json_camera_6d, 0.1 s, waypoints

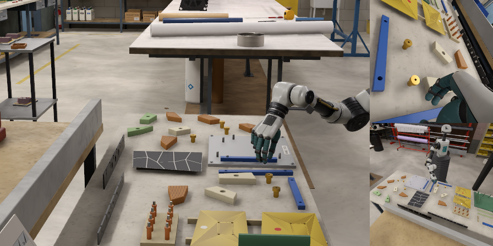R 267 112 1961, -8 94 32, -60 21 -77, 32, tips 14 23 125, 24 70 125, 6 70 125, -10 40 66, -22 39 60. Base. Camera 1473, 1 -96 -27
{"arm": {"position": [0.267, 0.112, 1.961], "rotation": [0.795, 0.252, -0.552, -0.602, 0.212, -0.770], "gripper": 0.032, "thumb": [0.014, 0.023, 0.125], "index": [0.024, 0.070, 0.125], "middle": [0.006, 0.070, 0.125], "ring": [-0.010, 0.040, 0.066], "little": [-0.022, 0.039, 0.060]}, "base": [0.000, 0.000, 0.000]}

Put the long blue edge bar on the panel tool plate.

{"arm": {"position": [0.278, 0.119, 1.936], "rotation": [0.689, 0.268, -0.673, -0.723, 0.185, -0.666], "gripper": 0.032, "thumb": [0.015, 0.023, 0.125], "index": [0.024, 0.071, 0.125], "middle": [0.006, 0.070, 0.125], "ring": [-0.010, 0.040, 0.065], "little": [-0.022, 0.040, 0.059]}, "base": [0.000, 0.000, 0.001]}
